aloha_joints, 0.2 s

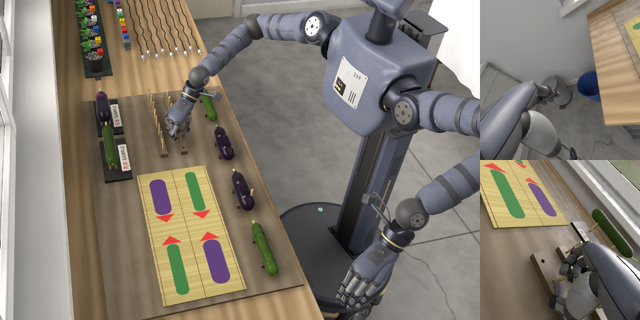R joints 25 65 -44 99 66 -35 0, 529 -332 794, 9 7 -99, 90 43 11, 5, tips 18 32 106, 18 62 108, 6 43 74, -10 40 66, -22 39 59. L joints 7 121 -36 116 78 -23 47, 430 510 973, 0 0 -100, -97 -22 0, 96, tips 15 12 123, 21 -106 124, 4 -106 125, -13 -107 122, -28 -104 102. Torso joints 679. Base. Camera 1068 981 2042, -37 -62 -69, -88 46 6
[0.120, 2.115, -0.620, 2.017, 1.368, -0.393, 0.812, 1.00, 0.015, 0.012, 0.123, 0.021, -0.106, 0.124, 0.004, -0.106, 0.125, -0.013, -0.107, 0.122, -0.028, -0.104, 0.102, 0.433, 1.140, -0.768, 1.726, 1.157, -0.605, 0.000, 0.06, 0.018, 0.032, 0.106, 0.018, 0.062, 0.108, 0.006, 0.043, 0.074, -0.010, 0.040, 0.066, -0.022, 0.039, 0.059, 0.679, 0.000, 0.000, 0.000]

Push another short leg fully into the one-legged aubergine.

[0.120, 2.115, -0.620, 2.017, 1.368, -0.393, 0.812, 1.00, 0.015, 0.012, 0.123, 0.021, -0.106, 0.124, 0.004, -0.106, 0.125, -0.013, -0.107, 0.122, -0.028, -0.104, 0.102, 0.434, 1.141, -0.767, 1.728, 1.158, -0.607, 0.001, 0.00, 0.018, 0.037, 0.106, 0.018, 0.057, 0.108, 0.006, 0.043, 0.074, -0.010, 0.040, 0.066, -0.021, 0.039, 0.059, 0.679, 0.000, 0.000, 0.000]
